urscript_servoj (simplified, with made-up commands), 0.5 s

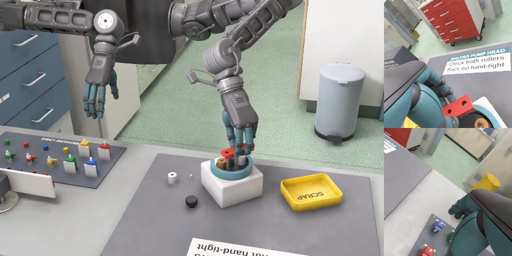R joints 107 11 -92 107 -111 90 -83, 450 89 176, 0 0 -100, 100 0 0, 96, tips 15 -12 123, 21 106 124, 4 106 125, -13 107 122. L joints -29 119 22 103 75 -62 76, 562 480 158, 0 1 -100, -77 -64 0, 21, tips 14 -28 124, 24 -63 126, 6 -64 125, -10 -43 56. Torso joints 274. Camera 1470 642 753, -83 -25 -50, -27 96 -3
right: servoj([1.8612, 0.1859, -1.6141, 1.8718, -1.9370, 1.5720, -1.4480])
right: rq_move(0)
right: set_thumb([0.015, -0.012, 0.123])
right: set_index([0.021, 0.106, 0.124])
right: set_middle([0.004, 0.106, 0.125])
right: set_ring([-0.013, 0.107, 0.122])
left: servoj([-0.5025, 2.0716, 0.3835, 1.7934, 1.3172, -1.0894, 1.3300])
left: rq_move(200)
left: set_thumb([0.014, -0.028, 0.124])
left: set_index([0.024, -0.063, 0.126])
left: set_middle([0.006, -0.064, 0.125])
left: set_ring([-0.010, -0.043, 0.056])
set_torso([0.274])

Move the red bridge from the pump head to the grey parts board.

left: servoj([-0.8737, 2.2122, 0.4791, 1.3694, 1.4523, -0.8400, 1.1626])
left: rq_move(240)
left: set_thumb([0.016, -0.046, 0.119])
left: set_index([0.022, -0.052, 0.123])
left: set_middle([0.006, -0.057, 0.122])
left: set_ring([-0.010, -0.042, 0.056])
